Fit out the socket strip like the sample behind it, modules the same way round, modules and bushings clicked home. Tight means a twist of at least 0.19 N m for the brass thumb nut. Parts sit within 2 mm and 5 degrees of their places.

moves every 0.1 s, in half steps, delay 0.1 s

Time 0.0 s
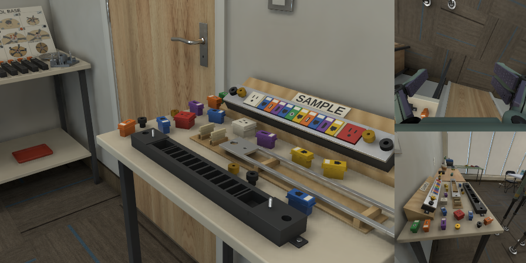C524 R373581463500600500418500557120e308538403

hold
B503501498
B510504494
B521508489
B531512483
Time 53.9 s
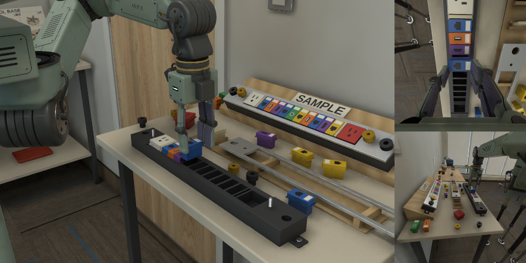C524 R496592441500600500579500561043e430527503

R498512500500502500500e509524512
R498514500e511528512
R500516500e511528512
R500516500e513530512
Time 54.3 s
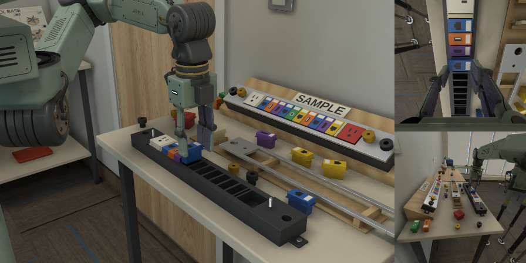C524 R495595441500600500580500560043e431531505

R500518500e513528512
R500512500e508518507
hold
hold
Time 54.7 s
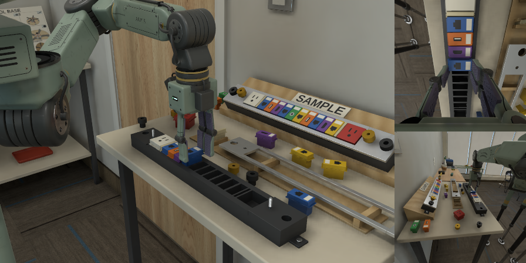C524 R495597441500600500580500560043e433537507

hold
R500514500e505514505
R500524500e510528510
R500530500e511534512
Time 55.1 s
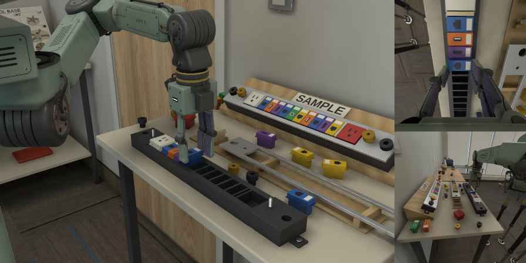C524 R495599441500600501580499560043e434539508

R500532500e509536512
R500534500e508532509
R500538500e504526507
R500534500e497518507
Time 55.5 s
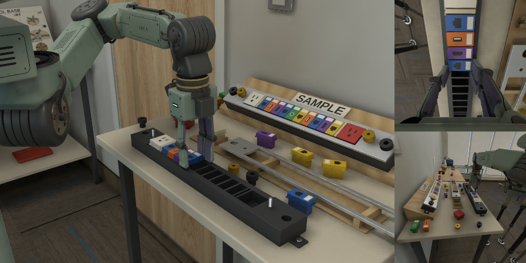C524 R495601441500600501580499560043e436542509

R498528500
R498520500
R498508500
R500502500
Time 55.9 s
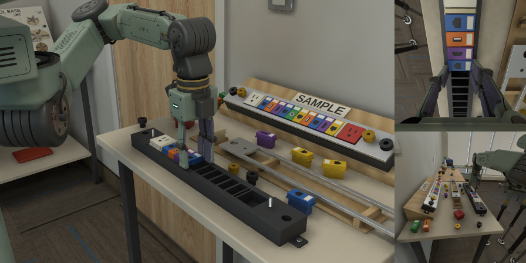C524 R495601441500600501580499560043e436543509

R500496500
R500494500
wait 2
R500498500
R500500500498500500510
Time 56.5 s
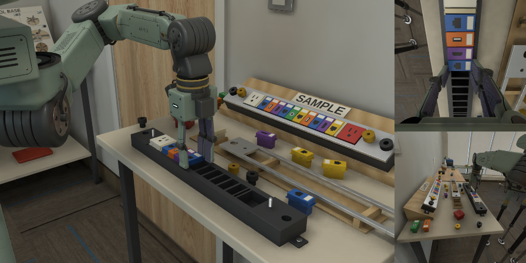C524 R495601441500600501580499560043e436543509

hold
hold
hold
hold
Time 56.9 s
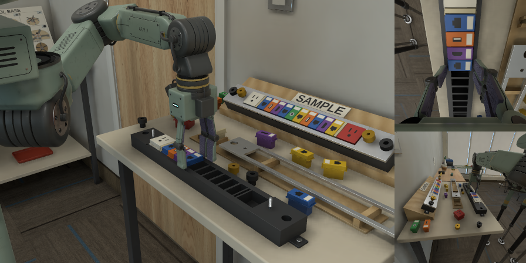C524 R496601441500600500580500560053e436544509

R498490502
R500474508500498500500
R506450527500488500500e477480497
R511432553500478500500e460474496
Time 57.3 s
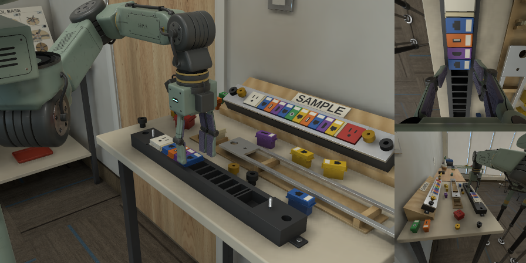C524 R495597442500600500579500561053e435543509

R516426585500466500500e448474495
R521436608500456502500e444482498
R525456628500450502500e448488497
R526480631502448500500e459496499
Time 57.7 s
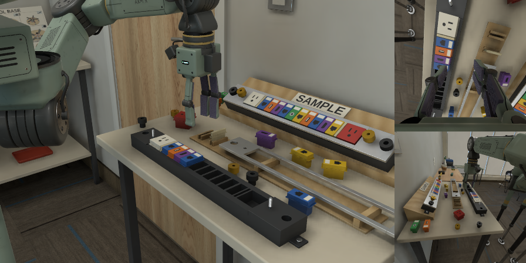C524 R499583461500600499560501580053e425538508

R527494635502446500500e467496499
R527500637502444500500
R527502637502444500500
R527502635502446500500
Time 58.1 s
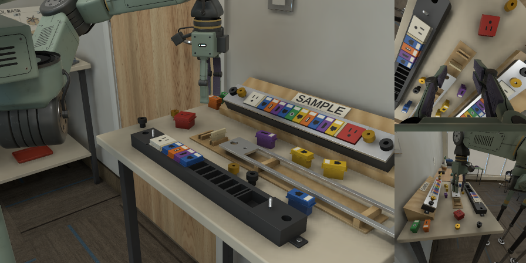C524 R505581493500600499520501598053e418538508

R526502633502446500500e514498499
R529502635502446500500e526494499
R529502635502446500500e539498500
R528504633502446500500e547504500
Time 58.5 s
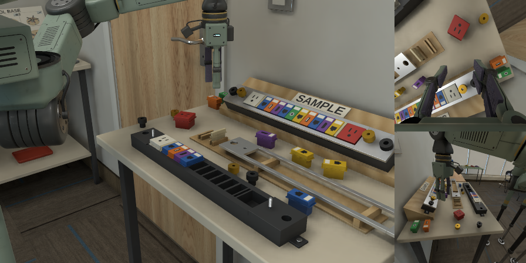C524 R510581517500600498486502599053e421538508

R528514633504446499500e555510501
R525524619504452499500e558518502
R521546598504460501500e550526504
R515560570502472502500e536532505
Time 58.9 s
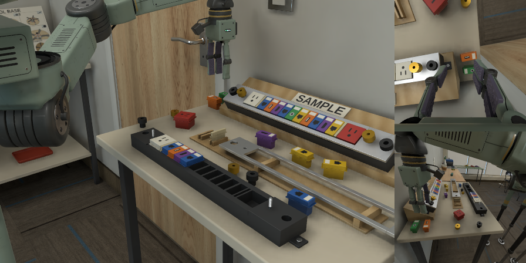C524 R515586546500600499449501586053e434542509

R511554541502484500500
R506540519
R505520503504498499500
hold
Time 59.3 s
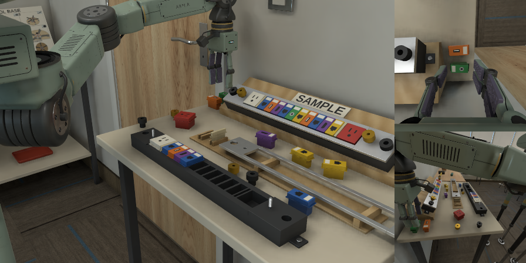C524 R516594551500600499443501582053e437547510

hold
hold
R502510498500502500497
R502518498
R502526500
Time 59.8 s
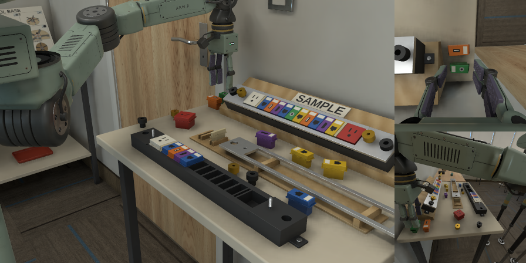C524 R516595551500600500443500582053e436547510

R502530500
R502530500
R500526500
R500516500
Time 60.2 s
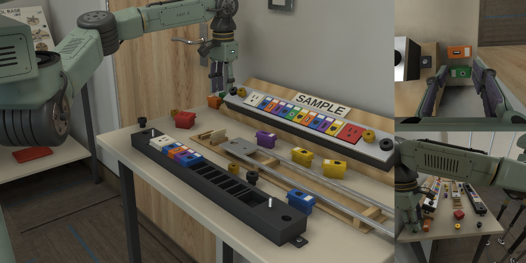C524 R517601551500600500443500583050e436550511

R500510500500500500483
hold
hold
hold
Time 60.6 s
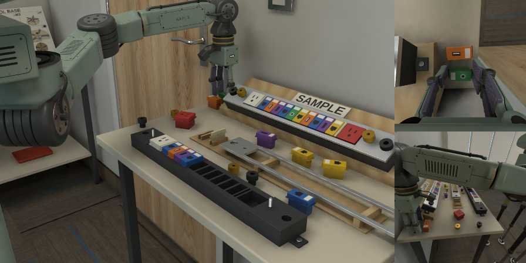C524 R516603551500600500444500583044e436551511

hold
hold
hold
hold
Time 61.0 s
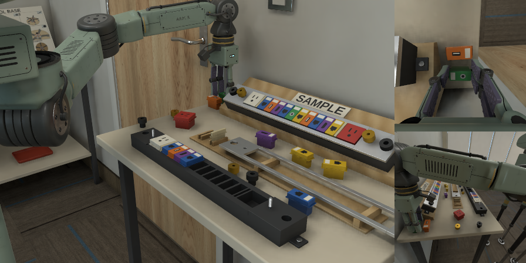C524 R516603551500600500444500583044e436551511

R500498500
R500490500e503488497
R500474498500502500500
R498450488500514500500
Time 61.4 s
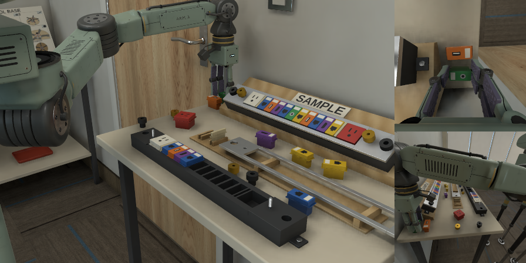C524 R516602551500600500444500583043e436549511

R495428475500530500500
R492414453500556500500e483458489
R490406433500578500500e477452488
R486410415500598500500e473458489
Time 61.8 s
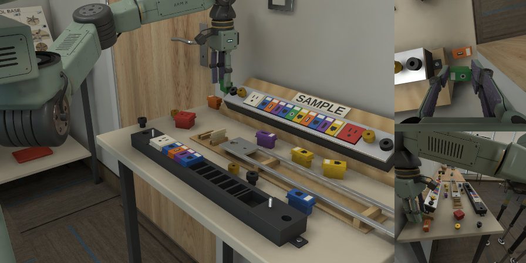C524 R515586544500600500470500596043e432541509

R484422407498610500500e474470491
R483444401498616502500e475486497
R483466401498618502500e478500503
R485486399498618500500e479512507
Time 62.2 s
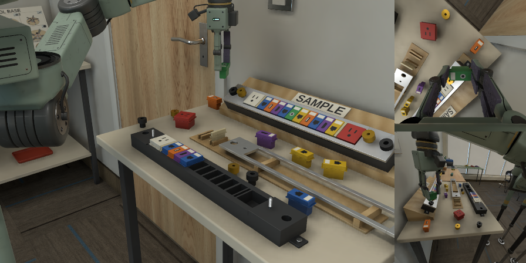C524 R513572527500600501537499593043e428537508

R484498403498616500500e485520507
R485500401498618500500e489512504
R485500401498616500500e490498500
R485500401498616500500e500504502
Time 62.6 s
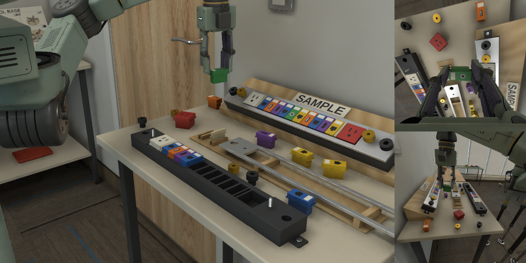C524 R509571504500600500597499524043e423539509

R483502399500618500500e500496498
R485502401498616500500e508498498
R486500403498614500500e516504501
R485500401498618500500e520500500
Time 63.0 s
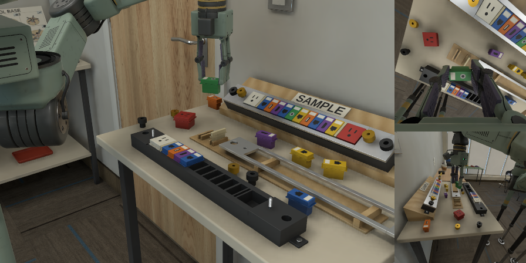C524 R506571483500600500582500443043e425539508

R485502401500616500500e531504500
R485508399498616500500e532498497
R485522399498618502500e545510499
R483544401498616500500e558536504
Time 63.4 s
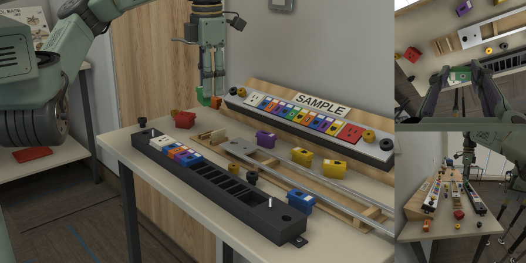C524 R503572462500600500512500401043e431539508

R486566403498614500500e571562507
R488576413498602500500e573568505
R488576425498588500500e564564501
R491556447498562500500
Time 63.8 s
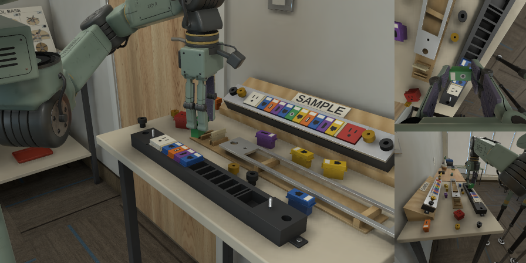C524 R500583445500600500444500417043e443548509

R493532469500538500500
R497514486500518500500
R499508496
R500504500
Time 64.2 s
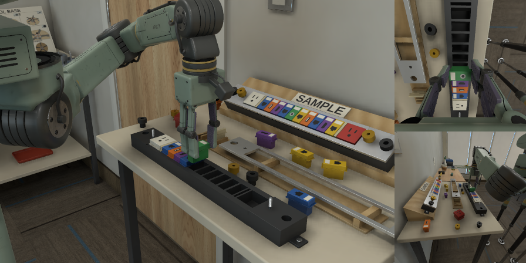C524 R499592437500600500420500440043e450556509

hold
hold
R500506500
R502512500
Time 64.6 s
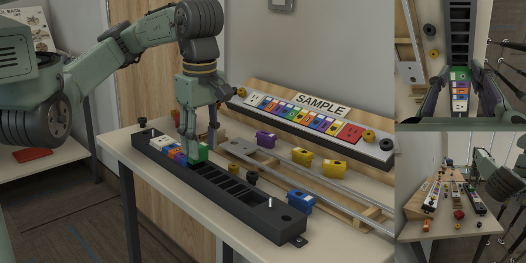C524 R499593437500600500420500439043e450556509

R502514500
R500514500
R500516500
R500518500e493506506
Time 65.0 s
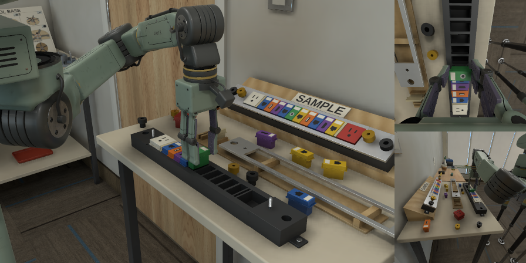C524 R499595437500600500420500439043e450557509

R500512500
R500504500
hold
hold
R500512500
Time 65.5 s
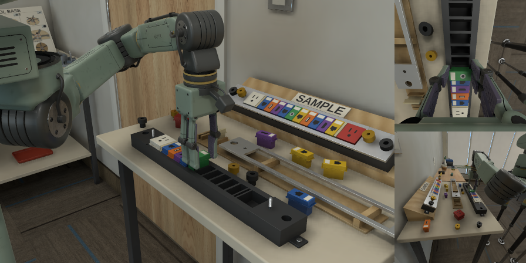C524 R499597437500600500421500439043e450558509

R500522500
R500528500
R500530500
R500532500
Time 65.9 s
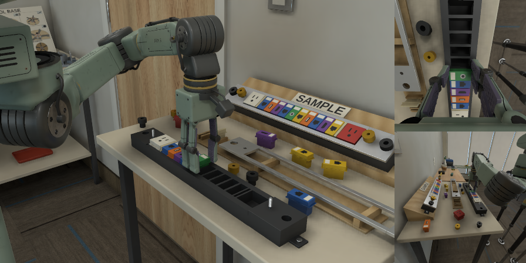C524 R499600437500600501421500439043e450560509

R500532500
hold
hold
R500518500
R500508500
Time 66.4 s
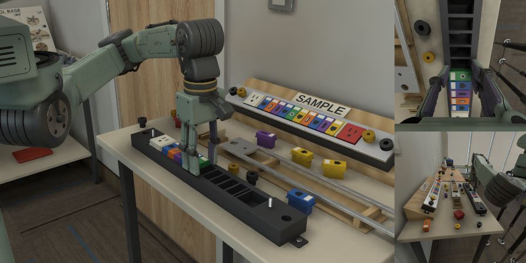C524 R499601437500600500421500439043e450561509

R500500500e496496501
R500494500e496492501
hold
hold
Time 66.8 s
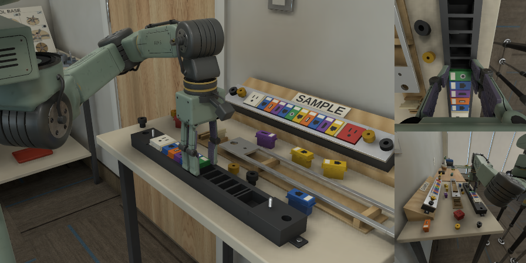C524 R499601437500600500421500439043e449560509

hold
R500496500
R500498500500500500510
hold
R500500500
hold
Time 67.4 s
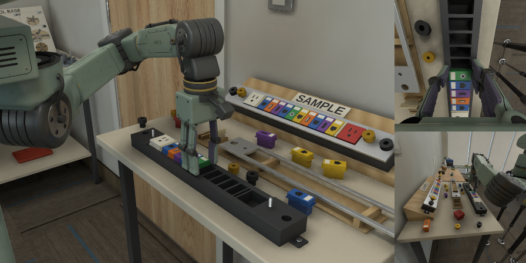C524 R499601437500600500421500439049e449560509

R500500500
R502490500500496500500
R506478501500488500500
R513464503500468500500
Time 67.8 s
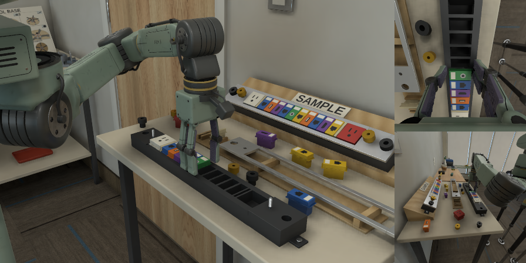C524 R499599437500600500422500438053e450559509

R522454508500446500500e498452492
R533462509500422500500e496440489
R541478512500402500500e495440487
R546494513500392500500e497446486
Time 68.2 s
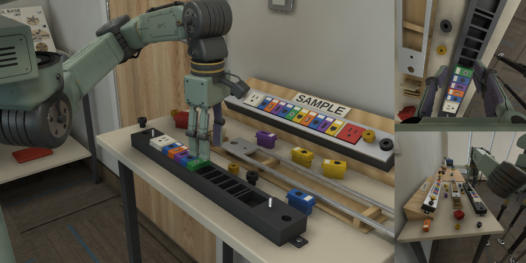C524 R505591438500600500456500410053e450548507

R548498514500388500500e499450486
R548500514500388500500e502450481
R548500514500390498500e511474485
R548500514500388498500e518492490
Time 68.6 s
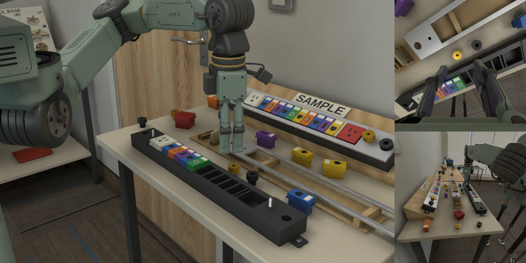C524 R513591441499600500526500403053e450540504

R548500512500388498500e525506493
R548500512500386500500e527502490
R548500512500386500500e524494487
R546500515502388500500e526500488
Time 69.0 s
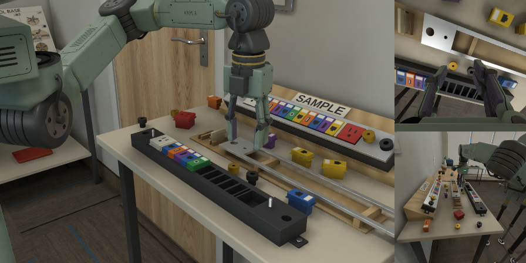C524 R524591444500600499588500452053e455539502

R546500515502390500500e524498487
R546500513500390500500e527508490
R548500512500386498500e526500486
R548500512500388498500e523494485
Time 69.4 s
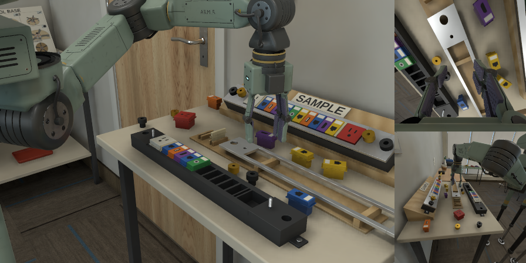C524 R533591447500600500595500531053e461539499

R546500513500390500500e528506486
R548500514500386500500
R548502514500386500500
R548500512502390500500e527504484
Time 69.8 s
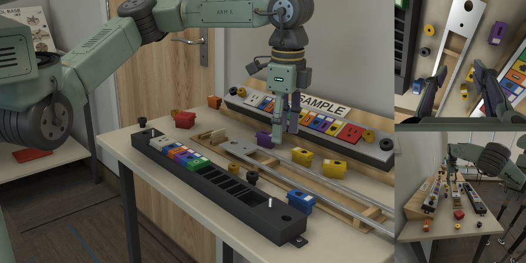C524 R543591450500600499542501591053e466539496

R546500513502392500500
R541502512500402498500
R535506511500414498500
R524512507500440500500e512494487
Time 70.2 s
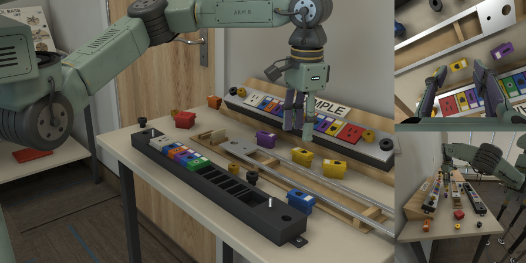C524 R554591453500600500460500592053e473540492

R515518503500464500500
R507512503502482500500
hold
hold
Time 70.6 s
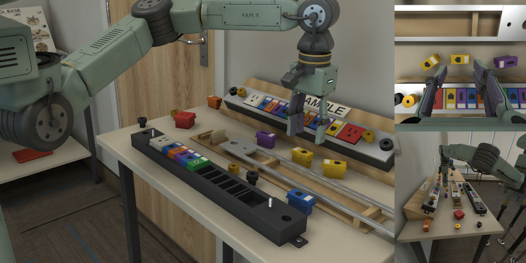C524 R557594454500600500440500580053e474539491

hold
R500510498
R500518498
R500528498
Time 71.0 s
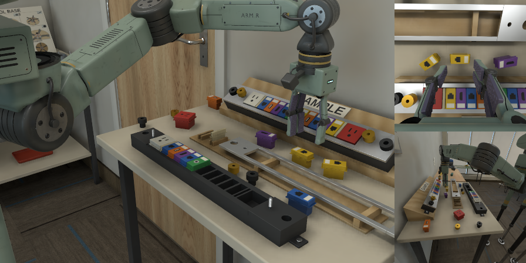C524 R556594454500600500439500580053e474539491

R500530500
R498530500500498500500
R498524500
R500516500
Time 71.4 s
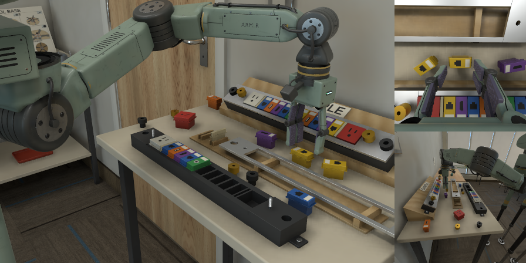C524 R556600453500600500439500579053e475542492

R500510500500500500480
R500504500
hold
hold
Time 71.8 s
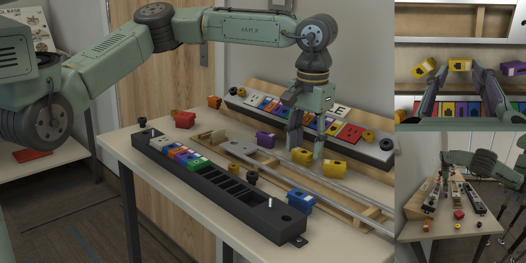C524 R556603453500600500439500579047e475544492

hold
hold
hold
hold
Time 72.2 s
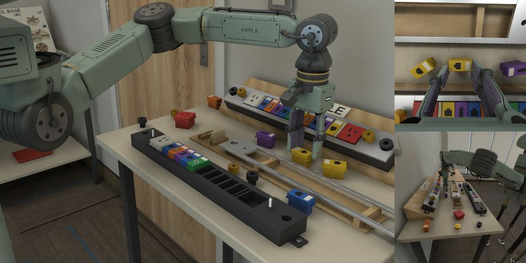C524 R556603453500600500439500579044e475544492

R500498500
R500490500500502500500
R495478497500506500500e494486499
R478458490500518500500e482472502
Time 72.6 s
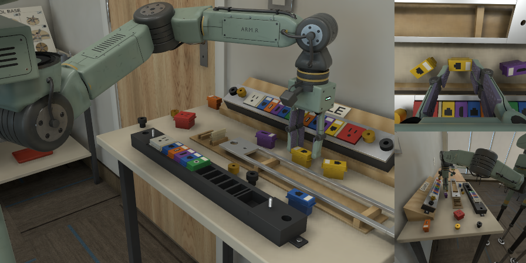C524 R556601453500600500440500580043e474542492

R455442483500536500500
R429446474500558500500
R407460465498578500500
R388478456498594502500e446502534
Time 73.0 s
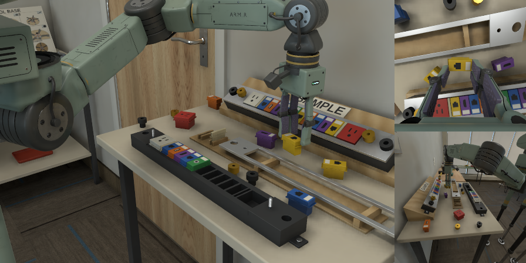C524 R548592450501600501461500592043e469538494

R379492452500602502500e448510534
R377500452500604502500e456522532
R382502454499600504500e465532530
R395502459499588504500e476530521
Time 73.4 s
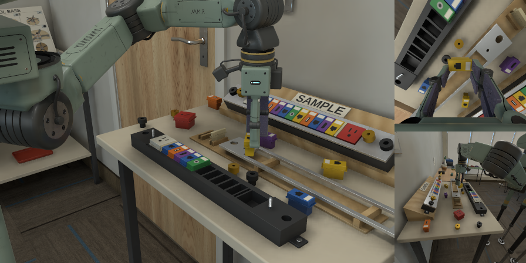C524 R521589439501600501538499592043e456542503

R411506466500576502500e485530515
R435512475500554502500e492528512
R457516482498536502500e497522507
R482512492498516502500
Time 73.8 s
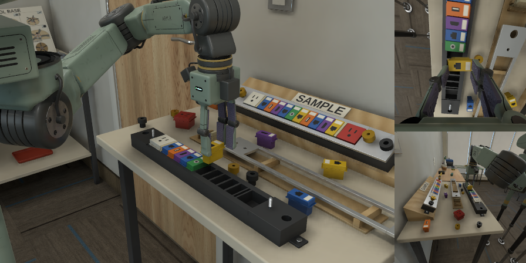C524 R505590433501600501575499566043e453546505

R495506497
hold
hold
hold
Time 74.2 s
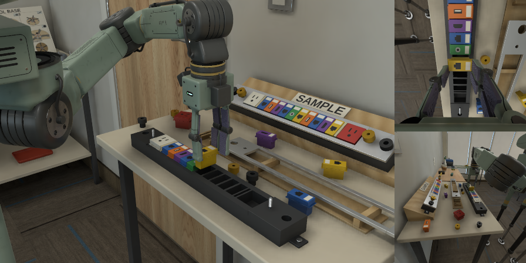C524 R503592432500600500579500561043e453548506

R500508502
R498514502
R498516502
R500514500
R500516500
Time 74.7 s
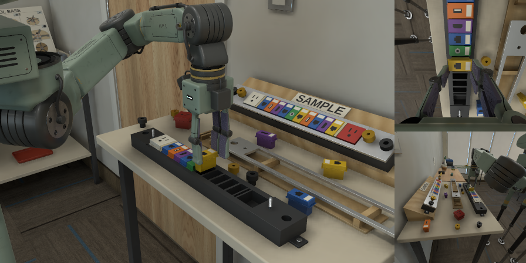C524 R503594432500600500579500561043e453549506

R500518500
R500512500
hold
R500502500
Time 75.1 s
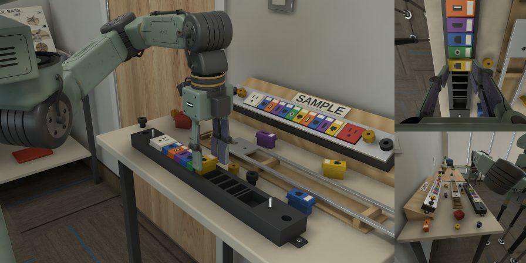C524 R502597432500600500579500561043e453551507

hold
R500504500
R500514500
R500524500
R500528500
R500528500
